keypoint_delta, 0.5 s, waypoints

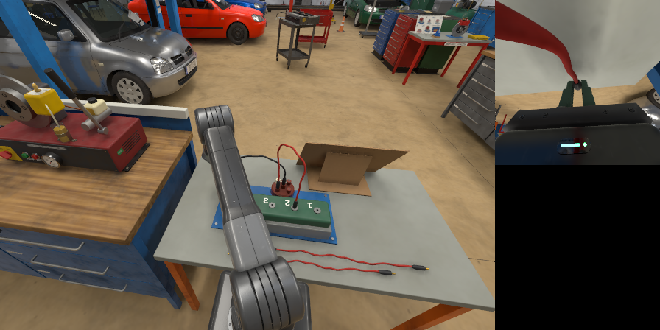R -109 762 904, 8 85 53, -99 0 15, 15. Base. Camera 802, 0 67 75, 100 0 0

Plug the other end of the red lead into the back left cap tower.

R535320463488521458522516469 B500500500
